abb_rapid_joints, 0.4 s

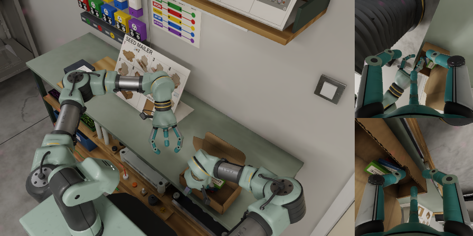R joints 99 13 -113 110 -120 65 144, 455 40 64, 17 23 -96, -50 86 12, 41, tips 0 -28 146, 24 14 145, -25 15 146. L joints 99 46 -96 98 -88 100 65, 449 175 181, -28 -36 -89, 63 63 -46, 60, tips 0 38 147, 33 -19 147, -33 -19 147. Torso joints 329. Base. Camera -70 -348 1106, 51 46 -72, 67 -74 0
T_ROB_R: MoveAbsJ [99.0,13.3,-112.9,109.8,-119.8,65.1,143.6], vmax, fine, tool0;
T_ROB_R: g_MoveTo 41.3;
T_ROB_R: Set_thumb [0.0,-28.3,146.0];
T_ROB_R: Set_index [24.4,14.2,145.5];
T_ROB_R: Set_middle [-25.4,14.8,145.8];
T_ROB_L: MoveAbsJ [99.0,45.8,-96.2,97.6,-88.2,100.1,64.8], vmax, fine, tool0;
T_ROB_L: g_MoveTo 59.9;
T_ROB_L: Set_thumb [0.0,38.1,146.8];
T_ROB_L: Set_index [32.5,-19.0,146.5];
T_ROB_L: Set_middle [-33.0,-19.0,146.6];
Set_torso [328.9];
Set_base [0.0,0.0,0.0];

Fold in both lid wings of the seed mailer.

T_ROB_R: MoveAbsJ [96.6,12.4,-113.6,108.4,-122.1,64.3,144.6], vmax, fine, tool0;
T_ROB_R: g_MoveTo 27.3;
T_ROB_R: Set_thumb [0.0,-21.3,147.1];
T_ROB_R: Set_index [18.5,10.1,146.8];
T_ROB_R: Set_middle [-17.6,10.1,147.1];
T_ROB_L: MoveAbsJ [91.5,45.7,-92.3,79.4,-76.4,104.8,37.4], vmax, fine, tool0;
T_ROB_L: g_MoveTo 60.5;
T_ROB_L: Set_thumb [0.0,38.2,147.1];
T_ROB_L: Set_index [33.1,-19.5,146.8];
T_ROB_L: Set_middle [-33.6,-19.5,146.9];
